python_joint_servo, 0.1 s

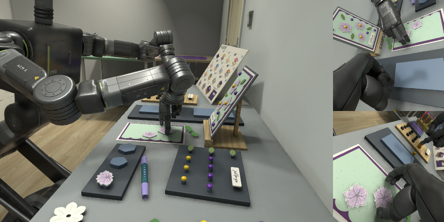R joints 80 19 -56 61 98 -95 -75, 561 -76 20, -1 2 -100, -41 91 3, 60, tips 15 9 124, 23 84 125, 7 85 125, -10 40 66, -22 39 59. L joints 86 48 -65 109 80 -70 10, 514 127 93, 0 0 -100, -66 75 -1, 0, tips 21 -44 80, 17 -48 124, 7 -44 74, -10 -40 66, -22 -39 60. Torso joints 180. Base. Camera 763 -785 325, -26 91 -32, 96 28 3
right.servo_j([1.395, 0.340, -0.980, 1.073, 1.713, -1.655, -1.311])
right.gripper.move(0.060)
right.move_thumb(0.015, 0.009, 0.124)
right.move_index(0.023, 0.084, 0.125)
right.move_middle(0.007, 0.085, 0.125)
right.move_ring(-0.010, 0.040, 0.066)
right.move_little(-0.022, 0.039, 0.059)
left.servo_j([1.503, 0.836, -1.140, 1.909, 1.388, -1.218, 0.176])
left.gripper.move(0.000)
left.move_thumb(0.021, -0.044, 0.080)
left.move_index(0.017, -0.048, 0.124)
left.move_middle(0.007, -0.044, 0.074)
left.move_ring(-0.010, -0.040, 0.066)
left.move_little(-0.022, -0.039, 0.060)
torso.move(0.180)
base.move(0.000, 0.000, 0.000)

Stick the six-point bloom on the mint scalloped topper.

right.servo_j([1.394, 0.333, -0.982, 1.072, 1.710, -1.652, -1.308])
right.move_little(-0.021, 0.039, 0.060)
left.move_thumb(0.021, -0.045, 0.081)
left.move_index(0.017, -0.047, 0.124)
left.move_ring(-0.010, -0.039, 0.067)
left.move_little(-0.022, -0.038, 0.060)
